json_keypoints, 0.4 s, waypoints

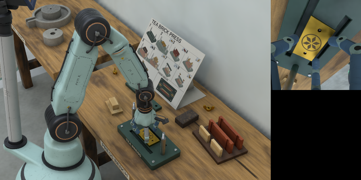R 245 -184 863, 5 0 -100, -92 39 -4, 62, tips 0 -46 147, 31 18 147, -31 18 147. Base. Camera -746 -792 2060, 64 43 -63, 55 -84 -1
{"arm": {"points": [238.6, -184.1, 982.9, 282.2, -200.2, 864.9, 206.8, -167.8, 861.2], "thumb": [0.0, -45.6, 146.7], "index": [30.9, 18.0, 146.8], "middle": [-31.1, 18.0, 147.0]}, "base": [0.0, 0.0, 0.000]}

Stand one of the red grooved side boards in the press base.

{"arm": {"points": [288.5, -201.4, 1025.6, 343.4, -229.8, 918.6, 291.6, -206.1, 902.1], "thumb": [0.0, -30.2, 146.7], "index": [21.8, 12.6, 145.8], "middle": [-22.5, 13.1, 145.6]}, "base": [-0.1, 0.0, 0.000]}
